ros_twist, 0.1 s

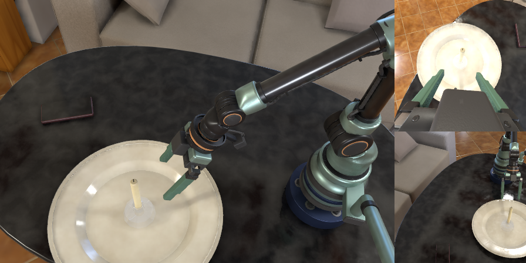R 372 146 192, 43 17 -89, 37 -93 0, 80. Camera 257 496 850, 10 -59 -80, -97 -24 5

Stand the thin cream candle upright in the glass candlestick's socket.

twist: {linear: {x: -0.017, y: -0.005, z: 0.021}, angular: {x: -0.10, y: 0.12, z: 0.01}}
gripper: {position: 0.080}
